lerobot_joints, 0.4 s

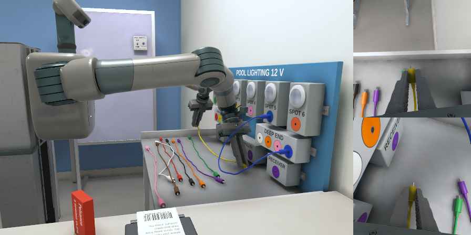R joints 99 10 -121 76 -92 88 -34, 700 -163 41, 7 -50 -86, -99 -15 0, 14. L joints 99 35 -111 88 -98 100 -32, 659 356 96, -6 50 -86, 99 11 0, 14. Torso joints 645. Base. Camera 259 -982 388, 21 96 -18, 98 -21 0
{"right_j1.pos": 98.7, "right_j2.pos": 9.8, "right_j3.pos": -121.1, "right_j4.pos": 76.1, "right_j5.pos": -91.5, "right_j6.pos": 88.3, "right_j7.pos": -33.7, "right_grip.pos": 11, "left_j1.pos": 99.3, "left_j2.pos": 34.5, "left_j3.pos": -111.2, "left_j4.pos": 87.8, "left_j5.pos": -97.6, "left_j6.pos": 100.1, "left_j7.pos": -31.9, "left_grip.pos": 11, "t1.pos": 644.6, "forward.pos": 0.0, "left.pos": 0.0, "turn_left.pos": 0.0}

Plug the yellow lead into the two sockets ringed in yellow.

{"right_j1.pos": 100.2, "right_j2.pos": 10.0, "right_j3.pos": -120.4, "right_j4.pos": 76.5, "right_j5.pos": -90.4, "right_j6.pos": 89.8, "right_j7.pos": -34.2, "right_grip.pos": 0, "left_j1.pos": 99.3, "left_j2.pos": 34.5, "left_j3.pos": -111.2, "left_j4.pos": 87.7, "left_j5.pos": -97.7, "left_j6.pos": 100.1, "left_j7.pos": -32.0, "left_grip.pos": 0, "t1.pos": 644.6, "forward.pos": 0.0, "left.pos": 0.0, "turn_left.pos": 0.0}
